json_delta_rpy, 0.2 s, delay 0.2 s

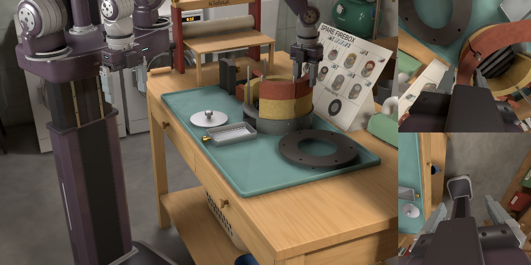R 327 -124 303, 0 0 -100, 0 -100 0, 94. L 444 506 179, 0 0 -100, -99 -11 0, 46. Base. Camera 1361 -828 792, -66 61 -45, 69 72 -4

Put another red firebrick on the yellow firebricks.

{"left": {"position": {"x": -16.8, "y": 2.2, "z": 30.2}, "rotation": {"roll": 0.1, "pitch": -0.1, "yaw": 1.9}}}
